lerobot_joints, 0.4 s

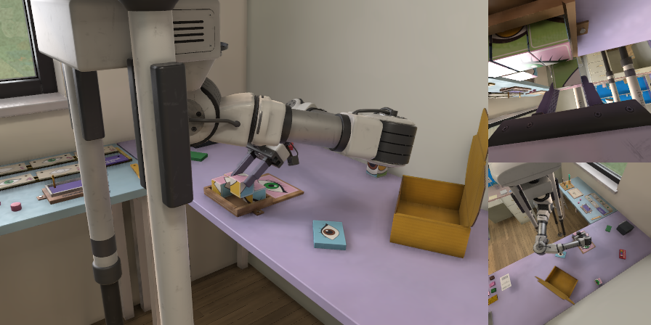R joints 37 81 -101 114 128 -95 78, 473 159 89, -79 0 -61, 0 -100 0, 43. Torso joints 616. Base. Camera -103 -607 521, 56 74 -38, 80 -60 1
{"j1.pos": 36.6, "j2.pos": 80.6, "j3.pos": -100.9, "j4.pos": 113.5, "j5.pos": 128.2, "j6.pos": -95.5, "j7.pos": 78.1, "grip.pos": 39, "t1.pos": 616.5, "forward.pos": 0.0, "left.pos": 0.0, "turn_left.pos": 0.0}

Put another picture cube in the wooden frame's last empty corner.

{"j1.pos": 36.5, "j2.pos": 78.1, "j3.pos": -104.1, "j4.pos": 111.5, "j5.pos": 124.5, "j6.pos": -94.8, "j7.pos": 75.8, "grip.pos": 36, "t1.pos": 616.5, "forward.pos": 0.0, "left.pos": 0.0, "turn_left.pos": 0.0}
